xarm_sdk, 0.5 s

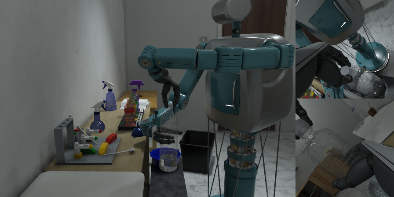R 463 81 847, -56 83 6, 83 56 -1, 61, tips 15 10 126, 21 88 126, 4 83 125. L 475 61 978, 0 0 -100, 96 29 0, 20, tips 11 -28 124, 25 -60 125, 8 -68 126. Base. Camera 1001 952 1225, -42 -88 -21, -90 43 -2
right.set_servo_cartesian([463.2, 80.9, 847.1, -12.1, -86.7, -43.8])
right.set_gripper_position(537)
right.move_thumb(15.1, 9.9, 125.6)
right.move_index(20.9, 87.7, 125.8)
right.move_middle(3.9, 83.3, 124.7)
left.set_servo_cartesian([474.9, 60.9, 977.8, 180.0, 0.1, 107.1])
left.set_gripper_position(180)
left.move_thumb(10.9, -28.4, 123.8)
left.move_index(24.5, -59.8, 124.8)
left.move_middle(8.0, -67.8, 126.0)
base.move(0.0, 0.0, 0.0)

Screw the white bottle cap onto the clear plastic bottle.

right.set_servo_cartesian([464.0, 79.6, 846.3, -53.3, -88.8, -2.6])
right.set_gripper_position(613)
right.move_thumb(15.4, 2.8, 124.7)
right.move_index(21.0, 91.5, 125.7)
right.move_middle(3.9, 88.6, 125.7)
left.set_servo_cartesian([474.7, 60.8, 978.8, 180.0, 0.1, 107.2])
left.set_gripper_position(51)
left.move_thumb(19.6, -50.2, 117.0)
left.move_index(21.5, -51.8, 121.8)
left.move_middle(6.0, -53.2, 119.9)
